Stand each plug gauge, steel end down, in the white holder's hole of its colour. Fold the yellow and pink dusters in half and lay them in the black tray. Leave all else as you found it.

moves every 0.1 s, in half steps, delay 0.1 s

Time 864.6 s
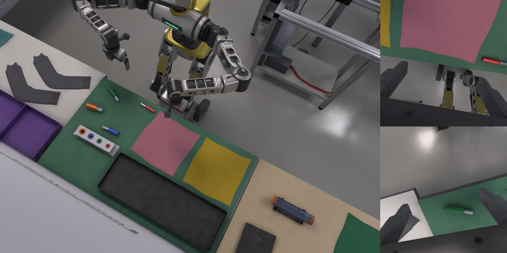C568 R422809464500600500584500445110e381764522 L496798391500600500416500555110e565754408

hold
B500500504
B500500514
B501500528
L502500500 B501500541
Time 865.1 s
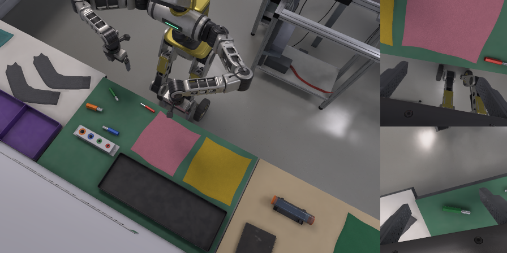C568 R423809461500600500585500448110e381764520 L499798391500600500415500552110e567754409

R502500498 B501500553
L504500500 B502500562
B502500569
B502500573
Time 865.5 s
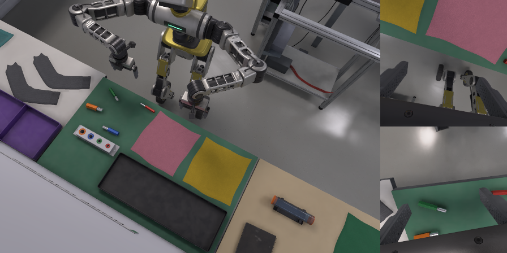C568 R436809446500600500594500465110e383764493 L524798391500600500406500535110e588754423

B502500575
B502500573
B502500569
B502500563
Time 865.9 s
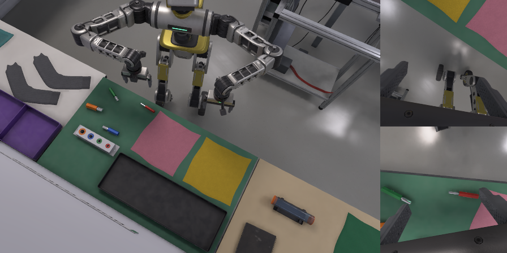C568 R451809433500600500599500484110e389764472 L548798396500600500401500516110e602754438

R500500500 B501500554
B501501542
L498500500 B501500529
B500500516
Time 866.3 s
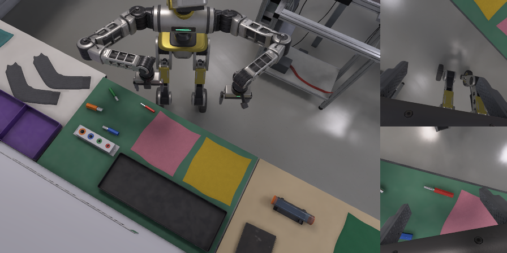C568 R466809425500600500600500500110e399764451 L567798404500600500400500500110e615754456

R496500500 L496500498
hold
hold
hold
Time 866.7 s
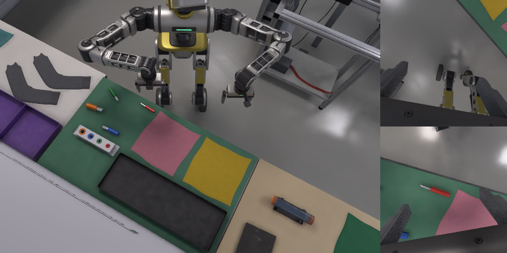C568 R466809424500600500600500501110e400764450 L568798404500600500400500499110e616754457

hold
R496502494498506500496
R489502487496514500488
R483504479494524500500
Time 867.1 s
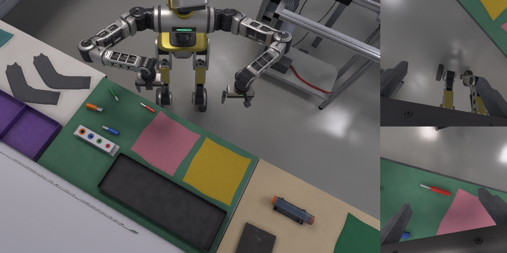C568 R465809424500600499600500498098e399764450 L568798404500600500400500499110e616754457

R478506475492530501491
R474506472492534503500
R472506470492536503491
R472508468490538503500
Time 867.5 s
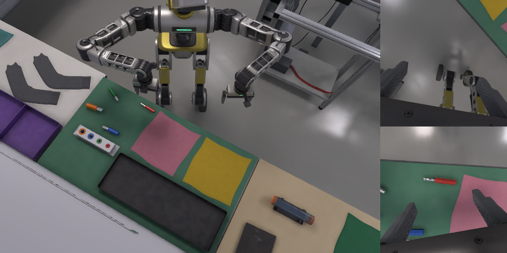C568 R461810418498600494597500475080e397765452 L568798404500600500400500499110e616754457

R472508468490538503491
R470508468490538505500
R470508470490536505491
R470508470492536506500
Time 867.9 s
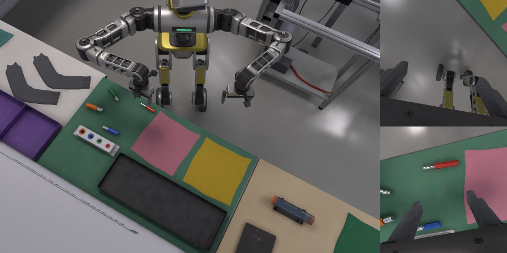C568 R454812411493599488586500449062e396765453 L568798404500600500400500499110e616754457

R470508470492538506491
R472510470492538506500
R472510472492536506492
R470510472493536508500
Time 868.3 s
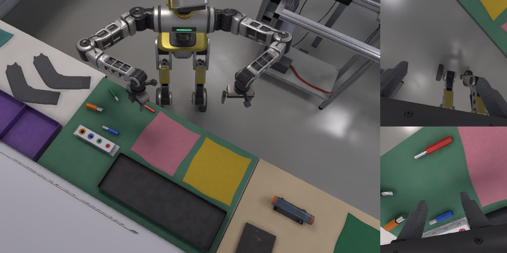C568 R448814404485598486568500427045e397766453 L568798404500600500400500499110e616754457

R470508470495538508500e511496489
R470510470495538508500e511494489
R468510470495536508500
R468512472497536508500
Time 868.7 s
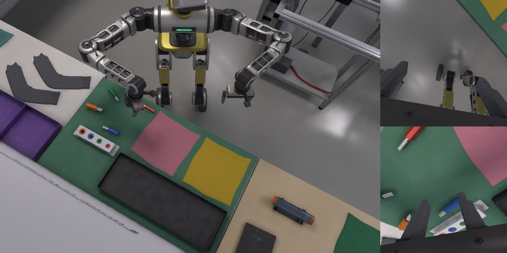C568 R441816398475596487545500411045e399766451 L568798404500600500400500499110e616754457

R470512472497538510500
R470512472497538510500
R468512472497536510500
R470512472499536510500
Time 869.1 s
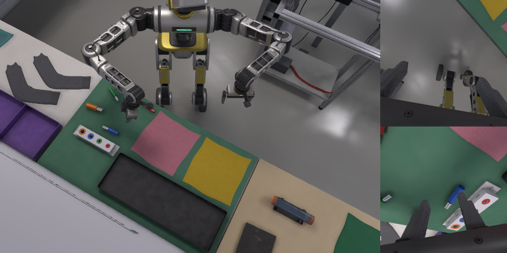C568 R434819392465594494518500402045e403766447 L568798404500600500400500499110e616754457

R470512474499538510500
R470512474499538510500
R470514474501536510500
R472514474501536510500
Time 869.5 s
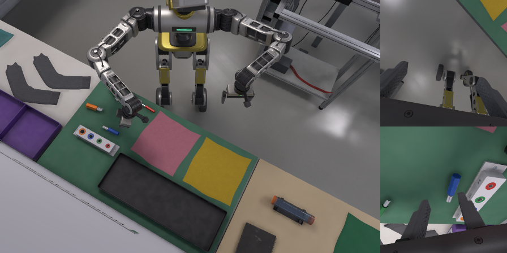C568 R428821386458591504490500401045e408768443 L568798404500600500400500499110e616754457

R474514476501536508500
R477512479503532508500
R479510481503528508500
R485508485500520506500
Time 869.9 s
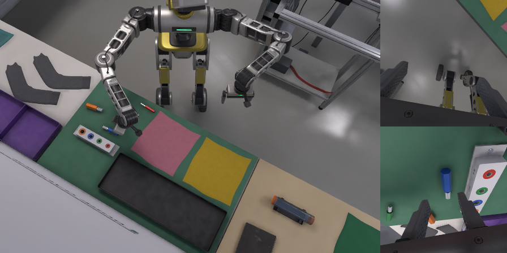C568 R422824380455587519462500407045e419770437 L568798404500600500400500499110e616754457

R489506491500514504500
hold
hold
hold
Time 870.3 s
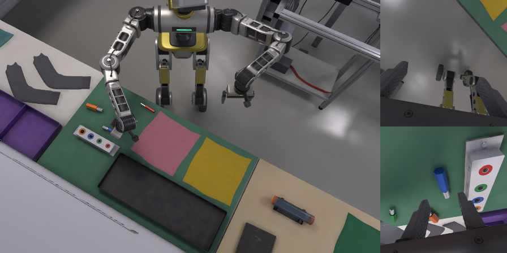C568 R420825379455586522456500410045e422771435 L568798404500600500400500499110e616754457

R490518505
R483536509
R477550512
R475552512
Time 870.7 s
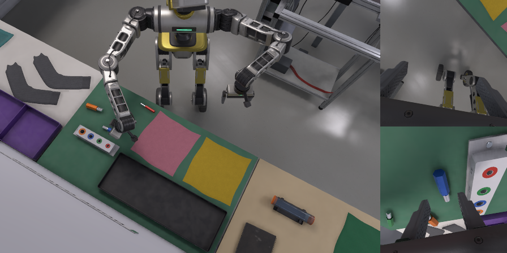C568 R418830381455587522457500410045e420773436 L568798404500600500400500499110e616754457

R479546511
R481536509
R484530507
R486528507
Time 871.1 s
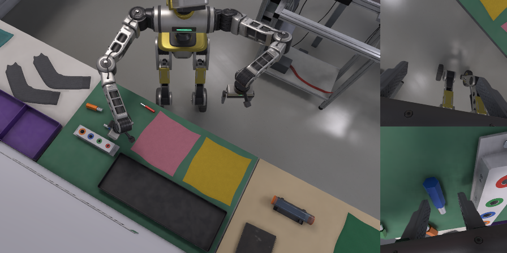C568 R413840383455587522457500410046e416778438 L568798404500600500400500499110e616754457

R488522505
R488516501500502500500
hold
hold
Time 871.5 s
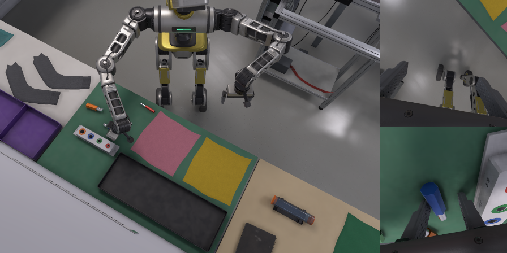C568 R412843384455587523456501410046e415779439 L568798404500600500400500499110e616754457

R504498504
R506498508498500500485
R505498512498502500500
R501500512
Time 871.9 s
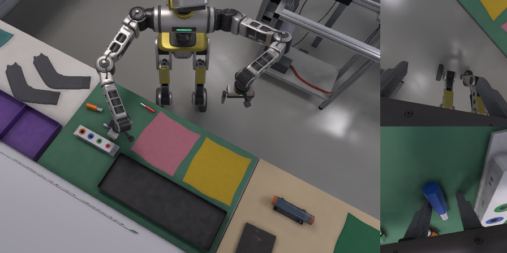C568 R413842385455587522455499411031e414779440 L568798404500600500400500499110e616754457

hold
R500500502
hold
R500500500500500500470
hold
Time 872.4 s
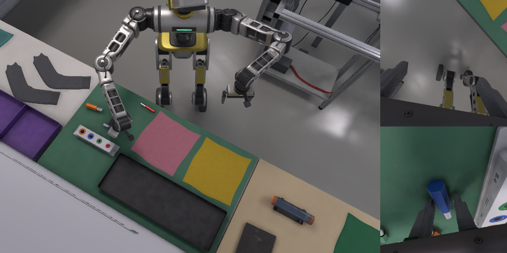C568 R413842386455587522455499411030e413779440 L568798404500600500400500499110e616754457

hold
hold
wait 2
R498476500498502496500
R496456498495502490500
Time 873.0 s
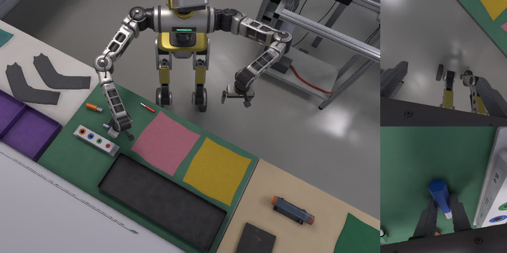C568 R413842386456587522455500411022e412778441 L568798404500600500400500499110e616754457

R492452497491504483500
R492464495486506475500
R485474491484508471500
R483480491484508469500
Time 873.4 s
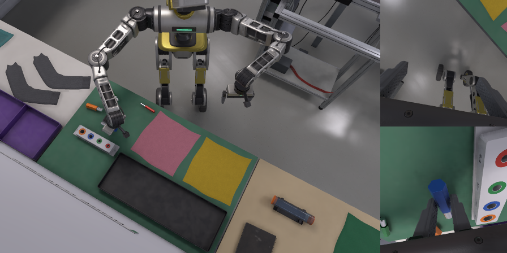C568 R411834386467593517452499412022e406774444 L568798404500600500400500499110e616754457

R481482489482508469500
R481480489480508469500
R479480489480508469500
R479480489480508469500
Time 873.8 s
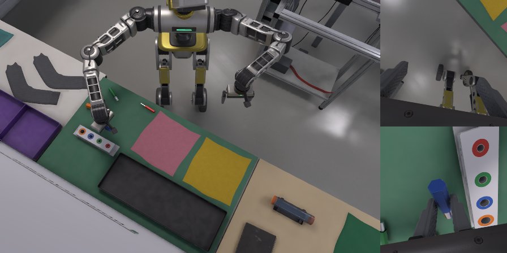C568 R407829383490599505447499415022e398774451 L568798404500600500400500499110e616754457

R477482489480508469500
R477482487480508471500
R479484487480508471500
R479486489478508471500
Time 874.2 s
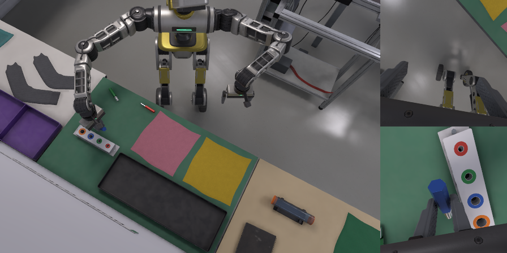C568 R402825380515598488441500419022e391775460 L568798404500600500400500499110e616754457

R479486489478508471500
R479486489478508471500
R479486487476508471500
R477488487476508471500
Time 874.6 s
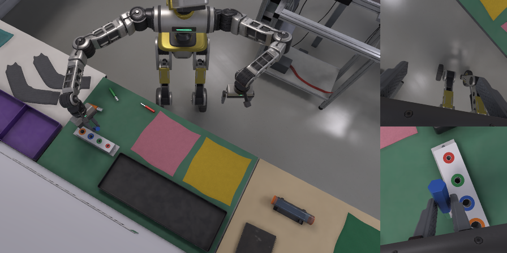C568 R398822378533591474437500422022e387777464 L568798404500600500400500499110e616754457

R477488489476508473500
R477488489476508473500
R479488489476508473500
R479492489476508473500
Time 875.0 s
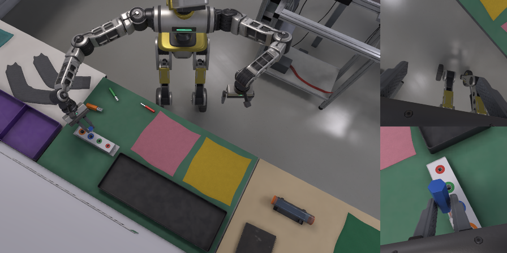C568 R393820376548576456432500426022e385779470 L568798404500600500400500499110e616754457

R483500491476508475500
R486508493477506477500
R492514495481506483500
R498518496487504489500
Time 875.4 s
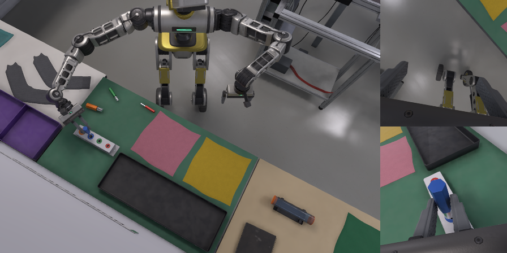C568 R389820374558557441428500430022e384784473 L568798404500600500400500499110e616754457

R500512498494502494500
R500504500
hold
hold
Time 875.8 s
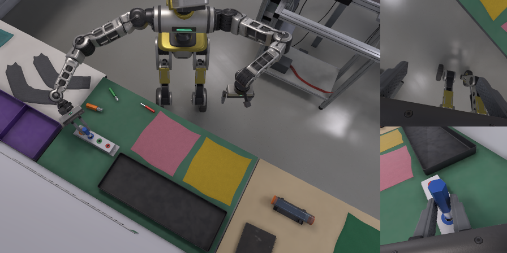C568 R389822373559550437427500432022e384786474 L568798404500600500400500499110e616754457

R500502500
R502506500
R502510500
R502510500
R500510500
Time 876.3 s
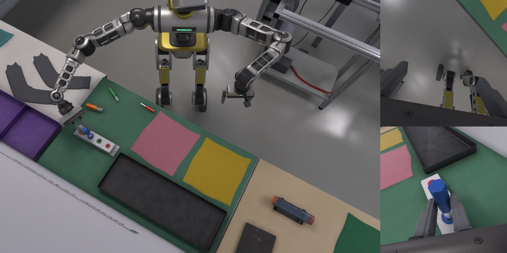C568 R389823373559550437427500432022e384787474 L568798404500600500400500499110e616754457

R500510500
R500510500
R500510500
R500510500
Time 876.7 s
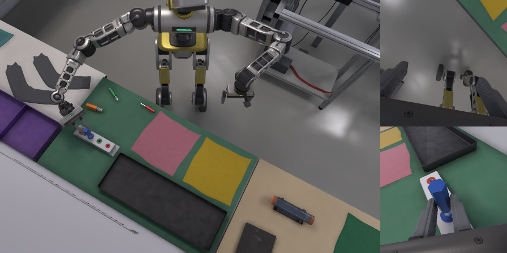C568 R389826373559550437427500432022e384788474 L568798404500600500400500499110e616754457

R500512500
R500512500
R500510500
R500510502
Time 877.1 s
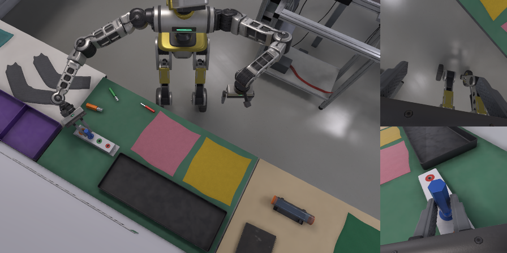C568 R389828373559550437427500432022e385789473 L568798404500600500400500499110e616754457

R500510502
R500510500
R500512500
R500508500
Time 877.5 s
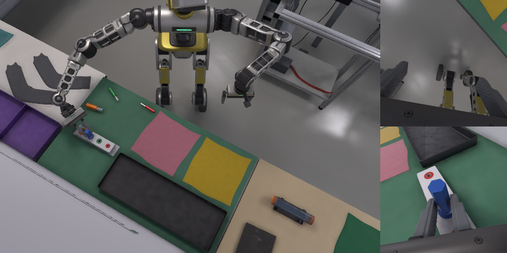C568 R389830373559550437427500432022e385790473 L568798404500600500400500499110e616754457

hold
R500508500
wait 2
R500500500500500500500
hold
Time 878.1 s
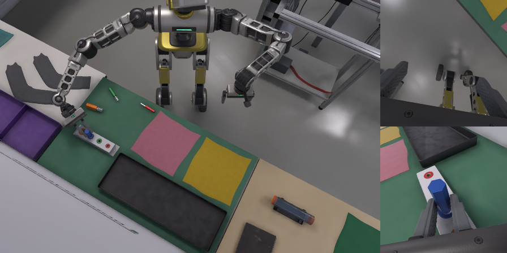C568 R389831373559549436427500432022e385790473 L568798404500600500400500499110e616754457

hold
hold
R500502500500500500513
hold
hold
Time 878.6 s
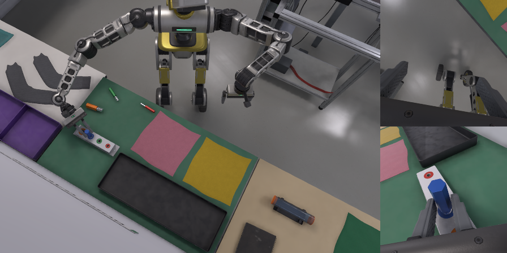C568 R389831373559549436427500432035e385790473 L568798404500600500400500499110e616754457

hold
hold
hold
hold
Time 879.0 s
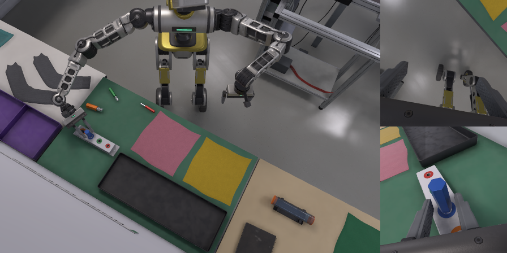C568 R389831373559549436427500432035e385790473 L568798404500600500400500499110e616754457

hold
hold
hold
hold
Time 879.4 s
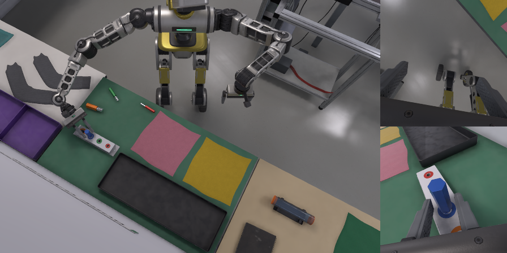C568 R389831373559549436427500432035e385790473 L568798404500600500400500499110e616754457

hold
hold
R498498502
R487492517504500502500
R478484535508500505500
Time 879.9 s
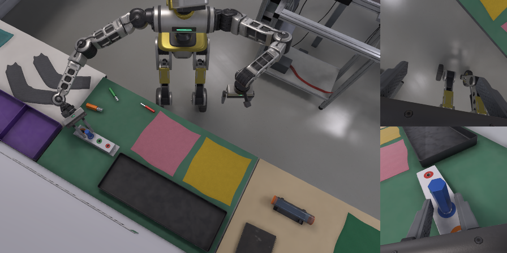C568 R388830375559550437427500432035e384789474 L568798404500600500400500499110e616754457

R493476553513498513500
R524476563519494519500
R558482564523494523500
R580492561526494526500
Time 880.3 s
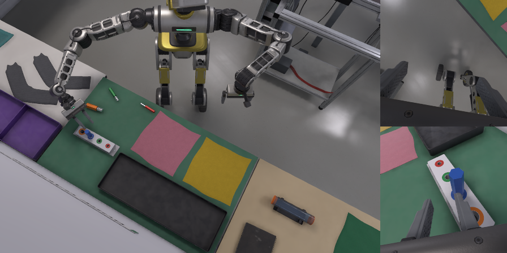C568 R390826385555563444428500430035e380783483 L568798404500600500400500499110e616754457

R592494560526494526500
R594492558528494526503
R594492558528494526500
R594494554526494526500
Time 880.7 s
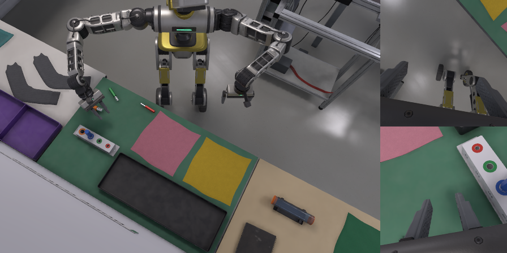C568 R412824400540584463432500427038e377776491 L568798404500600500400500499110e616754457

R593496548526494526500
R593498540526494526500
R588500532526494528500
R582504527526494528500e536514408
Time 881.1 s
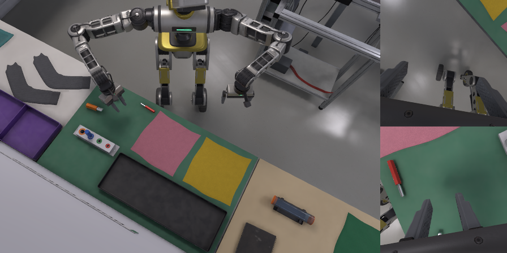C568 R430824408525595479435500424038e379778484 L568798404500600500400500499110e616754457

R569504520524494529500
R557504514524494529500
R551506509524496529500
R549506507524496531500
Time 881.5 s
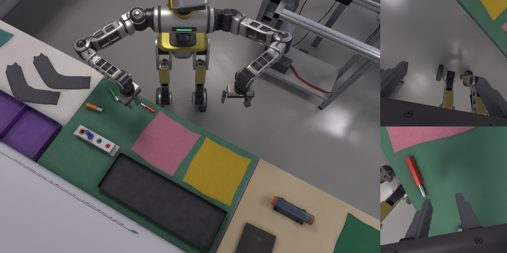C568 R444824412504600497438500422038e388781464 L568798404500600500400500499110e616754457

R550506505524494531500e571488419
R550506505524494531500e575470425
R550506501522494531500e582462431
R550506499520494529500e586462438
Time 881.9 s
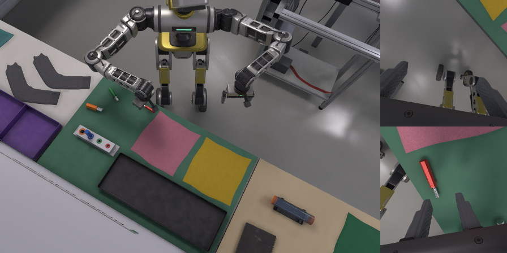C568 R455826413480597514441500419038e403778447 L568798404500600500400500499110e616754457

R546506497520494527500e585468449
R540504495517496523500e582474459 Le500504500
R532504496511496517500e562482474
R522502497507498512500e547484483
